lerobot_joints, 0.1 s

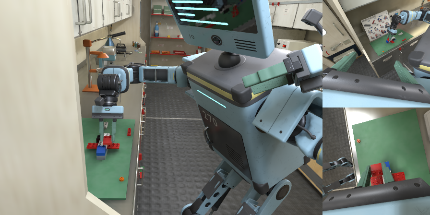R joints 104 51 -76 114 -90 73 -10, 489 -153 99, 13 40 -91, 95 -32 0, 30. L joints 52 85 52 140 -50 81 3, 252 262 417, 64 -59 -50, -77 -53 -36, 110. Torso joints 415. Base. Camera 619 610 551, -38 -84 -39, -92 39 5
{"right_j1.pos": 104.3, "right_j2.pos": 50.6, "right_j3.pos": -75.8, "right_j4.pos": 113.8, "right_j5.pos": -90.2, "right_j6.pos": 73.2, "right_j7.pos": -9.9, "right_grip.pos": 28, "left_j1.pos": 51.6, "left_j2.pos": 85.1, "left_j3.pos": 51.6, "left_j4.pos": 140.3, "left_j5.pos": -50.2, "left_j6.pos": 81.2, "left_j7.pos": 2.9, "left_grip.pos": 100, "t1.pos": 415.4, "forward.pos": 0.0, "left.pos": 0.0, "turn_left.pos": 0.0}

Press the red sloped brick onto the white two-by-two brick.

{"right_j1.pos": 104.8, "right_j2.pos": 57.7, "right_j3.pos": -74.1, "right_j4.pos": 114.0, "right_j5.pos": -85.5, "right_j6.pos": 74.7, "right_j7.pos": -16.6, "right_grip.pos": 0, "left_j1.pos": 51.6, "left_j2.pos": 85.2, "left_j3.pos": 51.6, "left_j4.pos": 140.3, "left_j5.pos": -50.2, "left_j6.pos": 81.2, "left_j7.pos": 3.0, "left_grip.pos": 100, "t1.pos": 415.3, "forward.pos": 0.0, "left.pos": 0.0, "turn_left.pos": 0.0}
